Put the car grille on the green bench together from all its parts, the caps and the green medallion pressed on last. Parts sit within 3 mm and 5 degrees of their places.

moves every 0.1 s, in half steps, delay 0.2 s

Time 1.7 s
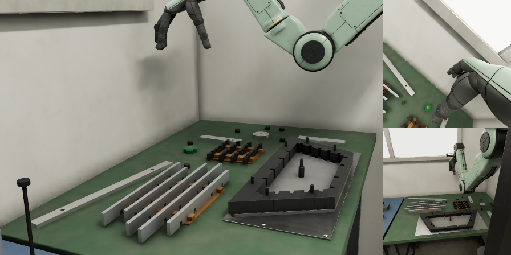C515 R493520559500600500405500530115t519487648i527625649m505626650r484626645e578526535

hold
R500494500
R500480500e500482500
R500464500e500464500
R500454500e500456500
R502456500e500458500
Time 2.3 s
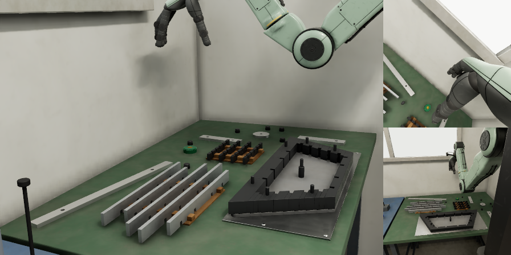C515 R493517559500600500405500530115t519487648i527625649m505626650r484626645e578524535

R500464500e504462498
R500480500e504476498
R500496500
hold
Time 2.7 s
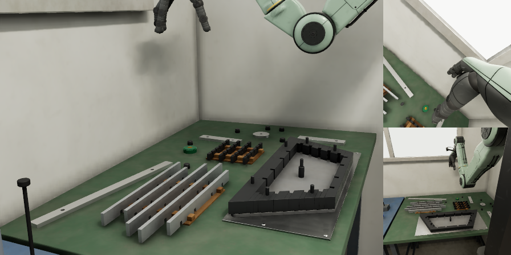C515 R493508559500600500405500530115t519487648i527625649m505626650r484626645e578514535

hold
hold
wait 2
Ri501500500m501500500r500488501
Ri502500500m502500500r500451492
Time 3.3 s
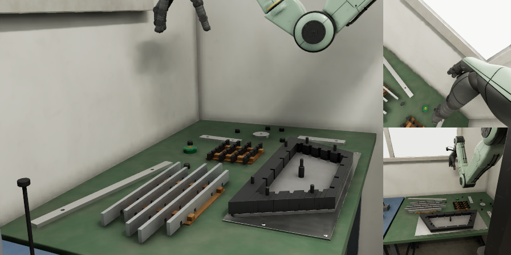C515 R493508559500600500405500530115t519487648i527625649m505626650r484626645e578514535

Ri503500500m502500500r502429465
Rm502500500r503438437
Rr503470443
hold
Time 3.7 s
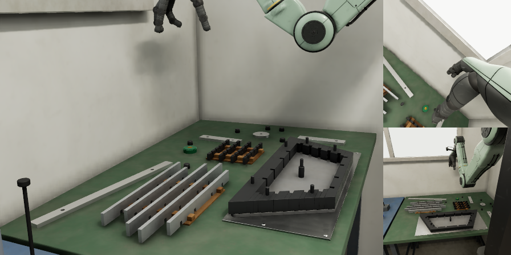C515 R493508559500600500405500530115t519487648i530625649m507626650r484565626e578514535

Rr500500491
Rr500500498
R502504500
R504510500
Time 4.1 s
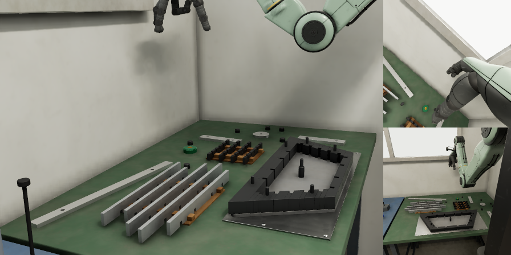C515 R493508559500600500405500530115t519487647i530625649m508626650r486548581e578514535

R506520502
R508530504500502500500
R512540506
R514546506500502500500i500499500
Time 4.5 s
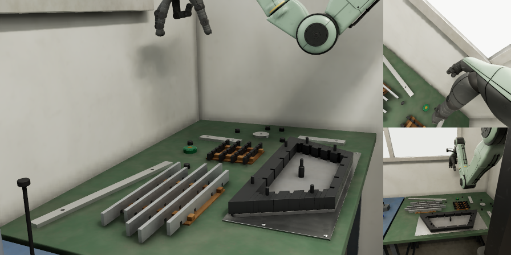C515 R494511560500600500405500530115t519487647i530625649m508626650r486549580e580515534

R514548506500502500500t500504501i500494501m500496500
R514548504500502500500t500507501i500491501m500493500
R514548504500502500500t500510501i500489500m500490500
R514548504500504500500t500510500i500489500m500489500
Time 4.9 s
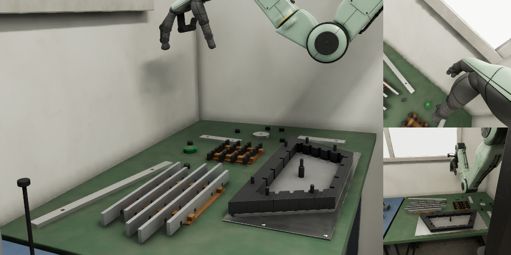C515 R497521561500600500405500532114t520489648i530621650m508624650r486549580e586520533

R514550506t500511500i500489500m500489500
R514550506500502500500t500511500i501490500m500489500
R514548506t500511500i500489500m500489500
R516548506502502500500t500511500i500489500m500489500
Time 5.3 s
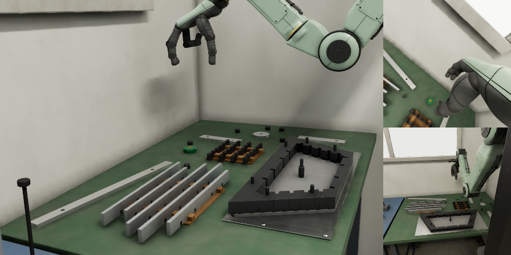C515 R500532562500600499406500534087t520502649i530607650m508610650r486549580e593526531

R516548506502504500500t500511500i500489500m500489500
R514548504t500510500i500489500m500489500
R514548504500502500500t500510500i500489500m500488500
R514550506500502500500t500509500i500489500m500488500
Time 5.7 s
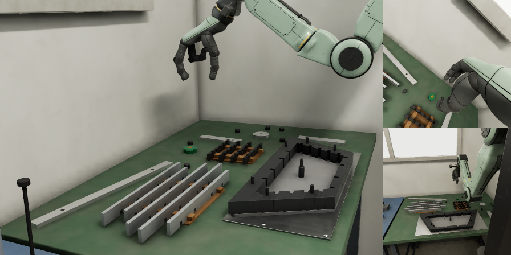C515 R504543563500600500407500536060t520515649i531593650m508597650r486549580e600530529

R514550506t500509500i500489500m500488500
R514550506500502500500t500510500i500488500m500489500
R514548506500504502500t500510500i500494500m500489500
R514548504t500511500i500495500m500495500
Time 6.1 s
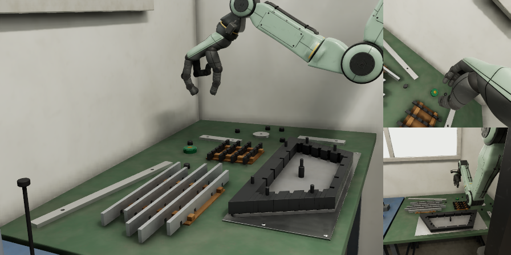C515 R507554564500600500407500537035t520526649i531580650m508582650r486549580e607533527

R514548504500502500500t500500499m500499500
R514548506500502500500t501511497i499492498m500494498r500500498
R516548506500502500500t500501500i500499500m500498500r500500499
R516548506500502500500t500502501
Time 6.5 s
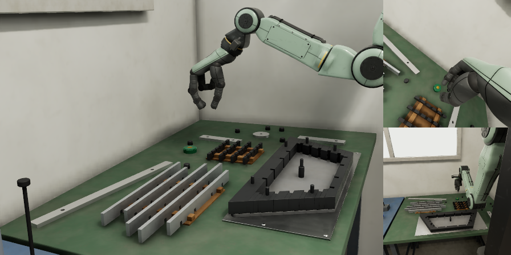C515 R510565565500600500408500539020t520535648i531573650m508575650r486549580e612536525

R514548506500502500500t499498501r500500501
R514550504500502500500t501512497i499495498m500494498r500500499
R514548504502504500500t500502500i500501500m500501500r500500501
R514548506
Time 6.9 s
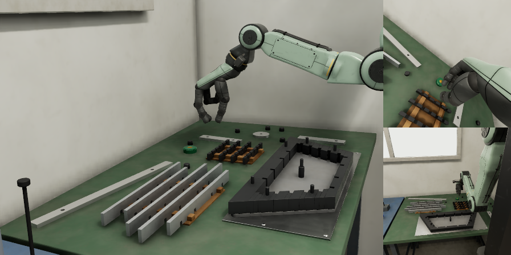C515 R513576567500600499408500540015t520538649i531572650m508573650r486549579e617537523

R514546506
R512542504500502502500
R510534502
R506522502500502500500t500499500
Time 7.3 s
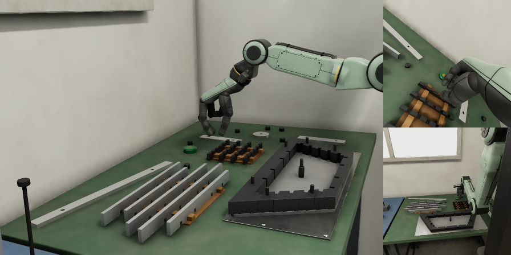C515 R516586568500600500409500542014t520540648i530573650m508573650r486549580e621538522

R502510502
hold
R500500500
hold
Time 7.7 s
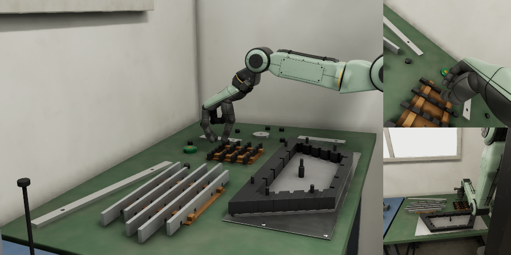C515 R517591568500600500410500543015t520539649i530573650m508574650r486549580e623539521

hold
R500500500
R500510500
R502520500
R502522500
R500522500
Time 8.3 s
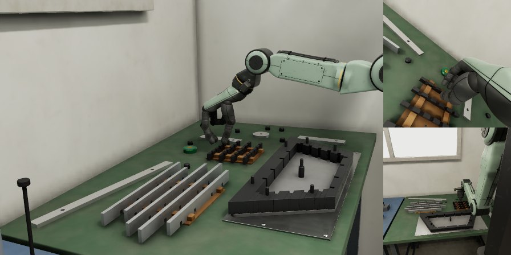C515 R517592568500600500410500543015t520539649i530573650m508574650r486549580e623539521

R500518500
R500514500t500501500i500498500m500498500
R500508500t500505500i500495500m500495500
Ri500494500
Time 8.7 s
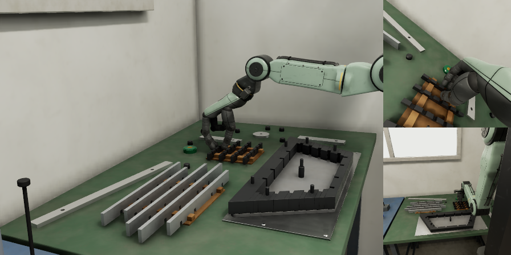C515 R517597568500600500410500543015t520539649i530573650m508574650r486549580e623539521

R500502500i500494500m500495500
Rt500504500i500494500m500495500
Rt500499500i500499500m500495500
Rt500503499i500497499m500499499r500500499
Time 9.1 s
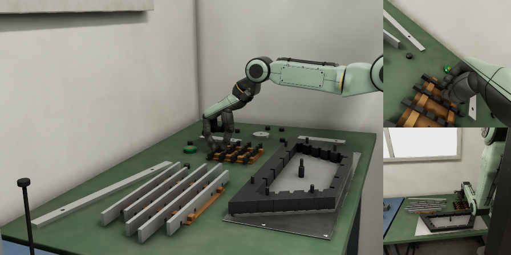C515 R517597568500600500410500543005t520543649i531568651m508568650r486549580e623539521

Rt501510496i499494497m500497497r500500497
Rt502517494i498491496m500494496r500500496
R502498498t502517494i498491496m500493496
R500492498r500500497
R500484500i498490497m499493497r500500497
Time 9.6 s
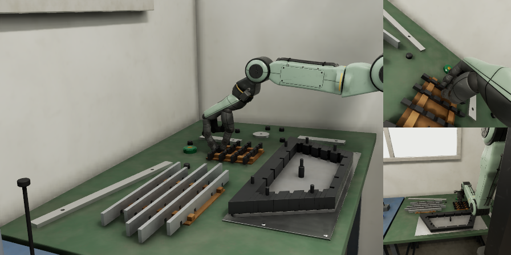C515 R517598568500600500410500543002t520545648i531566650m508567649r486549577e623539521

R500464500r500500497
R502444500r500501497
R500430500r500501497
R500424500
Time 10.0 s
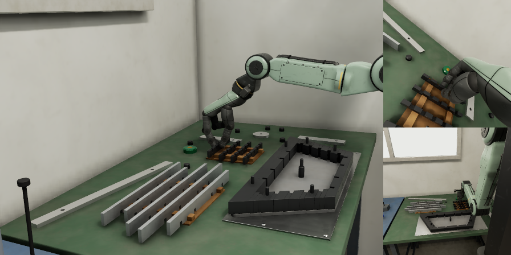C515 R517594568500600500410500543002t520545648i531566650m508567649r486549574e623539521

R498438500r500501497
R498460500
R500480500
Ri498491496r500501498
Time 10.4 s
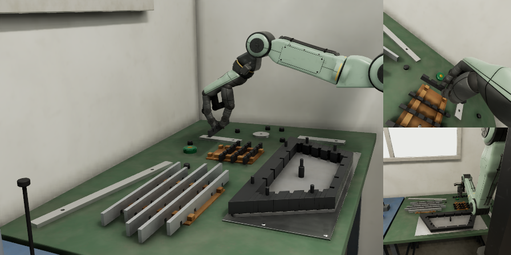C515 R517579568500600500410500543002t520545648i531566650m508567649r486550571e622539521

hold
hold
B497500500
B489500500
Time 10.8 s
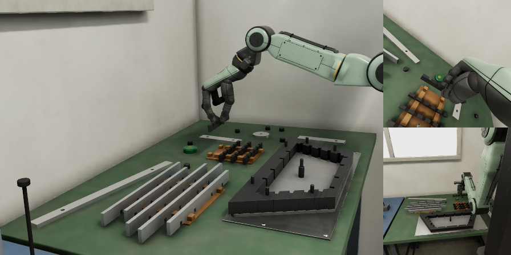C515 R517576568500600500410500543002t520545648i531566650m508567649r486551568e621538522

B478500500
B467500500
B458500500
B451500500
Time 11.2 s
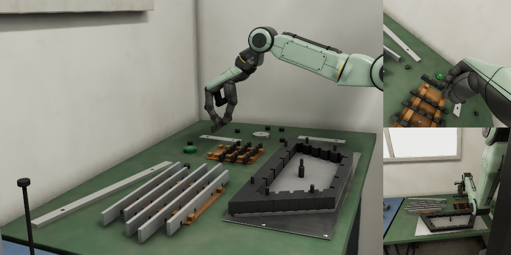C515 R521577567501600500410501543002t520545648i531566650m508567649r486551568e626538520

B446500500
B444500500
B445500500
B449500500
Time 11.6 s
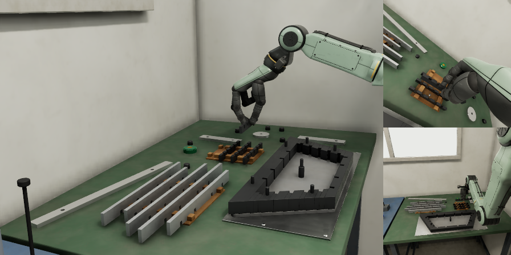C515 R542576560500600500410500543002t520545648i531566650m508567649r486551568e646538514

B454500500
B462500500
B471500500
B483500500
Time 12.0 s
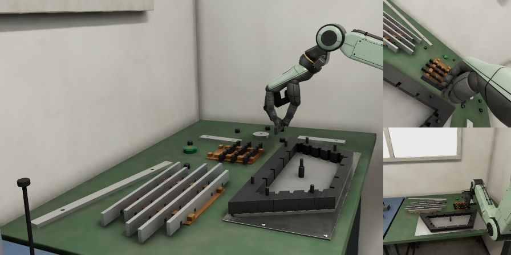C515 R564576553500600500410500543002t520545648i531566650m508567649r486551568e668538507

B493500500
hold
hold
hold
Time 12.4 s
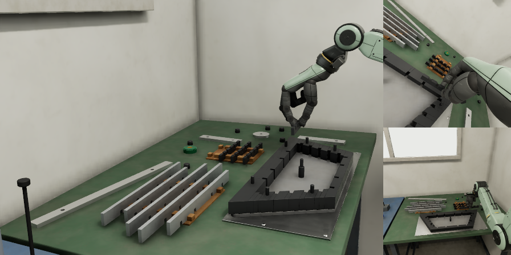C515 R572576551500600500410500543002t520545648i531566650m508567649r486551568e676538505

hold
R502498498
R498500488500508500500
R494504474500516500500
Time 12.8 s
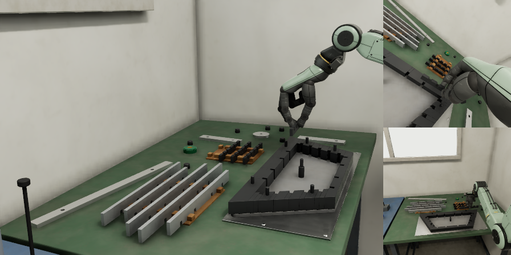C515 R572576551500600500410500543002t520545648i531566650m508567649r486551568e676538505

R490506454500528500500
R488506436502540500500
R486506426502546500500
R486506424500546500500
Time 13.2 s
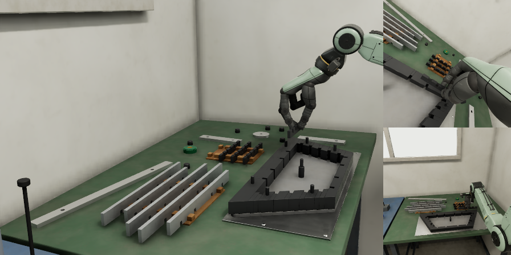C515 R571577545500600500416500554002t520545648i531566650m508567649r486551568e676539502

R484506424500548500500
R482508422500550500500
R482510416500552498500
R482510410498556498500
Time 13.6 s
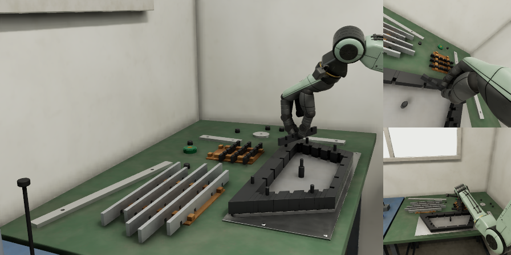C515 R567578529500600501440499580002t520545648i531566650m508567649r486551568e673538496

R482510404498560500500
R482510404498560498500
R482510408498558498500
R482508418498552498500
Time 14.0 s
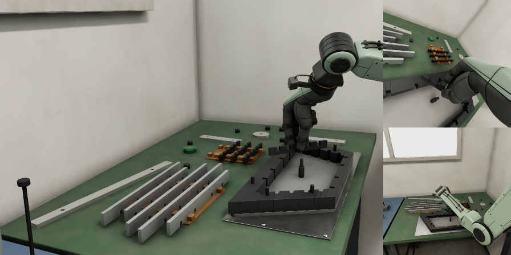C515 R563581509500600501479499598002t520545648i531566650m508567649r486551568e659534489

R484508426498548498500
R486508432498544498500
R488510440498538498500
R492510454498530500500
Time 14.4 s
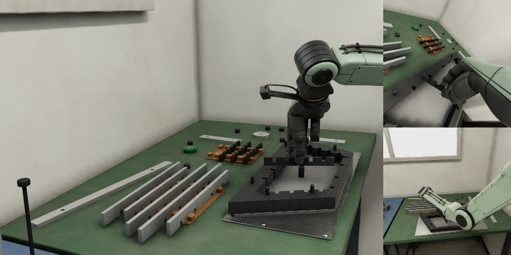C515 R559583491501600501520499598002t520545648i531566650m508567649r486551568e641523479

R496506472498518500500
R498504488498508500500
R498502496498504500500
R500500500
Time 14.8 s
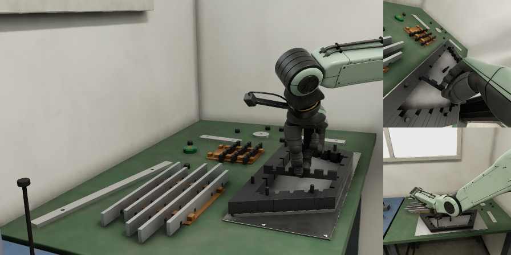C515 R558585480502600500541499591002t520545648i531566650m508567649r486551568e629512473

hold
Rt503515495
hold
hold
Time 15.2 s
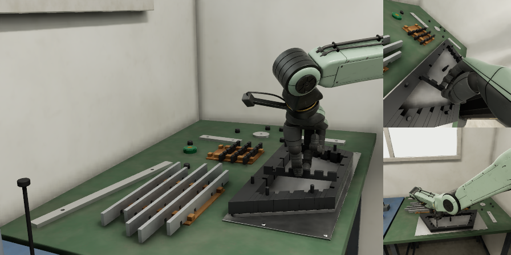C515 R557585480502600500543500590002t520545648i531566650m508567649r486551568e628511473

hold
R496512500502502498500
R494522500504504494500
R496518498
R498510500500502498500
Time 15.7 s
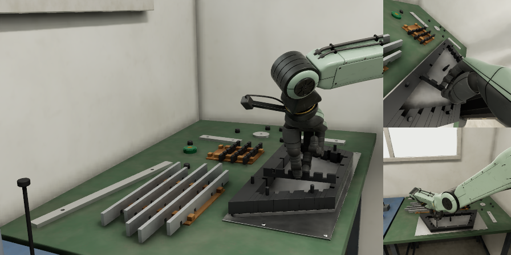C515 R557587480503600500544498590002t520545648i531566650m508567649r486551568e627509473

R502504504
R504502506
R504504506
R502504506
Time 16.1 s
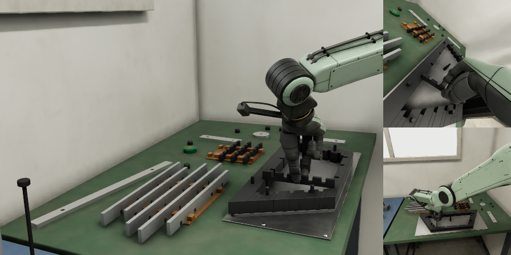C515 R557589480505600501545497589002t520545648i531566650m508567649r486551568e622504471

R500504506502500504500
R498506506504500510500
R498502500504500508500
R498500496502500504500
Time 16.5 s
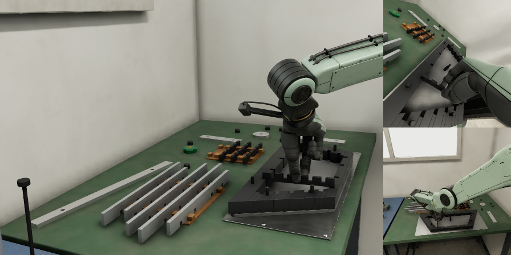C515 R557589481502600502545497589002t520545648i531566650m508567649r486551568e624506472

R496500494
R498504494500500502500
R500508498500500500500
R502510500498500496500
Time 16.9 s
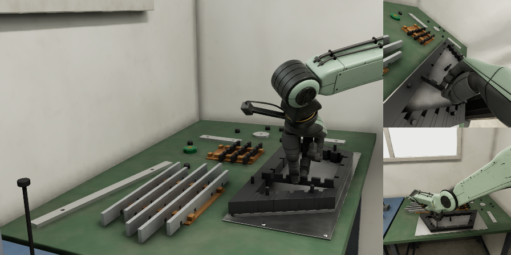C515 R556590481499600503545497589002t520545648i531566650m508567649r486551568e625507472

R500508500498500496500
hold
hold
hold
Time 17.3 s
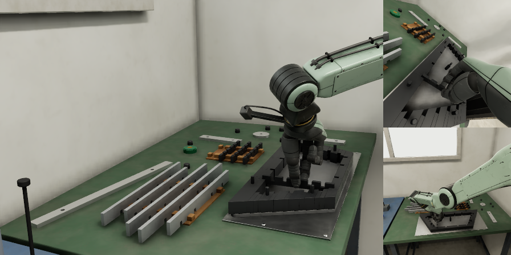C515 R556591480501600502545497589002t520545648i531566650m508567649r486551568e623505471

R502506500
R502514500t503512496i498493497m500494497
R500516500t501504499i499498499m500498499
R500516500t500499500i500501500m500501500
R500510500
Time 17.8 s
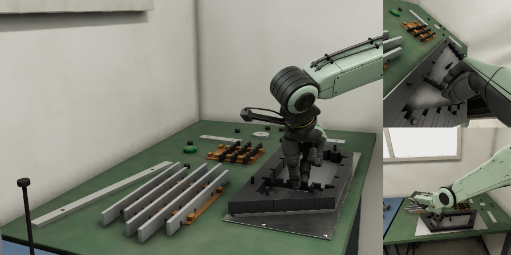C515 R557593480501600502545497589002t520545648i531566650m508567649r486551568e623504471

R500504500t500499500i500501500m500501500
Rm500501500
Rt500497500i500503500m500503500
R500492500t500496500i500504500m500504500
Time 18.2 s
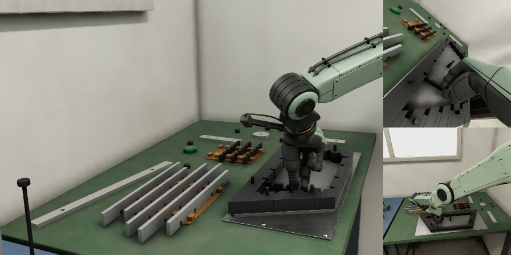C515 R557595480501600502545497589005t520543648i531568650m508568650r486551568e620501470

R498484502t500498500i500501500m500501500r500499501
R492474512500494500500t500498500i500503500m500502500r500498506
R482464526500486500500r500497508
R464466550500474500500m500502500r500498508
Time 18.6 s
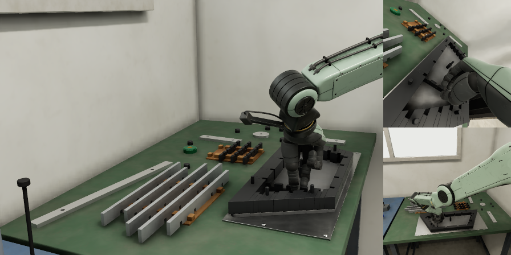C515 R556594481501600502545497589012t520540648i531571650m508572650r486551568e622503471

R448472574500464500500r500499506
R438484592500454500500r500500504
R433492602500446500500
R435498608500442500500
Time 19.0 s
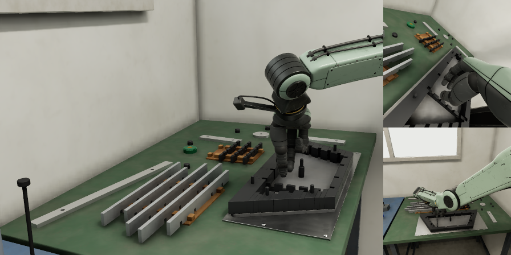C515 R549587491501600502528498596014t520539648i531573650m508573650r486548577e625509477

R439498610500442502500r500500501
R447500610498442504500
R455500610498440502500
R465500606500442502500
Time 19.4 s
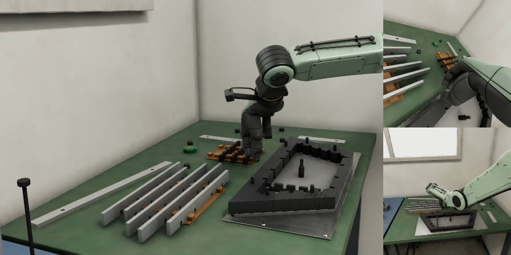C515 R535585514501600501486499599014t520539648i531573650m508573650r486548579e627512489

R474502598500446504500
R482502590500448504500
R488502584500450502500
R490506580500454502500
